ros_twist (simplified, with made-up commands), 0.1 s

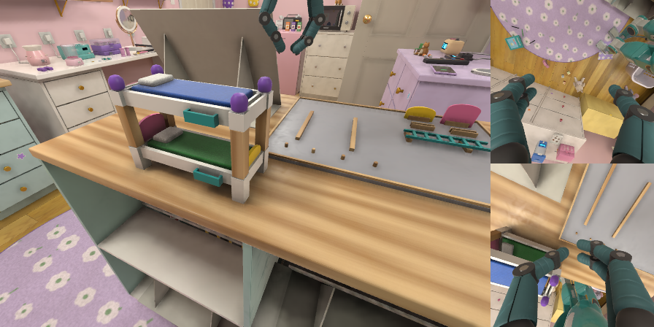R 427 -440 1008, 1 1 -100, -70 -71 -1, 11, tips 0 -14 143, 12 15 145, -12 15 145. L 300 389 1097, 0 0 -100, -76 -65 0, 112, tips 0 66 145, 12 -64 147, -12 -64 147. Base. Head -46 35. Camera 170 -63 1057, 57 -59 -57, -72 -70 0

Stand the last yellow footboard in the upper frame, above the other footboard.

right_twist: {linear: {x: -0.120, y: -0.216, z: 0.002}, angular: {x: 0.01, y: -0.01, z: -1.10}}
right_gripper: {position: 0.009}
right_thumb: {thumb_x: 0.000, thumb_y: -0.011, thumb_z: 0.007}
right_index: {index_x: 0.000, index_y: 0.012, index_z: 0.012}
right_middle: {middle_x: 0.000, middle_y: 0.011, middle_z: 0.011}
left_twist: {linear: {x: 0.000, y: 0.000, z: 0.000}, angular: {x: 0.00, y: 0.00, z: 0.00}}
left_gripper: {position: 0.113}
left_thumb: {thumb_x: 0.000, thumb_y: 0.000, thumb_z: 0.000}
left_index: {index_x: 0.000, index_y: 0.000, index_z: 0.000}
left_middle: {middle_x: 0.000, middle_y: 0.000, middle_z: 0.000}
cmd_vel: {linear: {x: 0.000, y: 0.000}, angular: {z: 0.00}}
head: {pan: 0.00, tilt: 0.00}
